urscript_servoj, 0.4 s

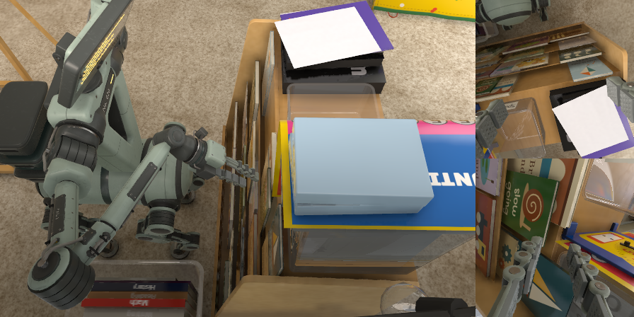R joints 140 64 -123 140 -109 71 -13, 501 -214 877, 68 0 -73, 73 3 68, 34. L joints 165 24 -134 68 -30 115 -150, 438 200 1196, 0 0 -100, 0 100 0, 116. Torso joints 210. Camera 527 -669 1739, -5 51 -86, 100 3 -4
servoj([2.4414, 1.1214, -2.1527, 2.4510, -1.9099, 1.2336, -0.2260]) # right
rq_move(181) # right
servoj([2.8863, 0.4163, -2.3423, 1.1892, -0.5258, 2.0104, -2.6111]) # left
rq_move(0) # left
set_torso([0.210])

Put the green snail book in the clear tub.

servoj([2.1923, 1.1429, -2.1628, 2.4454, -2.2192, 1.1816, -0.1162]) # right
servoj([2.8855, 0.4154, -2.3424, 1.1861, -0.5258, 2.0127, -2.6121]) # left
